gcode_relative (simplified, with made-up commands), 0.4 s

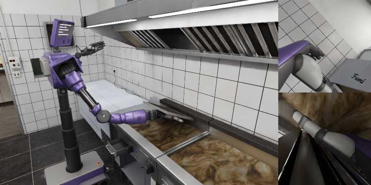R 998 -692 1086, 89 14 43, 40 20 -89, 95, tips 205 86 89, 36 208 201, 6 207 200, -22 208 196, -54 204 162. L 656 433 1709, 62 -77 16, -70 -63 -34, 168, tips 26 18 216, 37 -182 218, 7 -183 219, -22 -184 213, -49 -181 180. Camera -252 -1957 1845, 51 80 -32, 84 -55 -3

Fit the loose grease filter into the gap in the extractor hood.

T1 G91 G1 X25.9 Y-0.2 Z20.2 A0.7 B10.0 C0.4 S92.2
T1 M100 (thumb) 0.0 -3.0 4.2
